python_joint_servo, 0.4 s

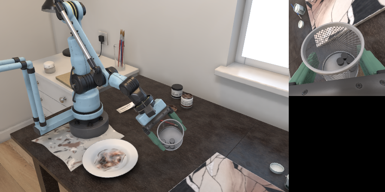R joints 0 -7 138 18 51 -163, 372 54 115, 63 25 -74, -23 -85 -48, 82. Camera 751 -505 641, -58 65 -49, 75 67 0
arm.servo_j([-0.002, -0.119, 2.406, 0.321, 0.894, -2.840])
arm.gripper.move(0.082)

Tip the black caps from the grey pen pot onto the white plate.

arm.servo_j([0.082, -0.217, 2.264, 0.184, 1.150, -2.396])
arm.gripper.move(0.072)
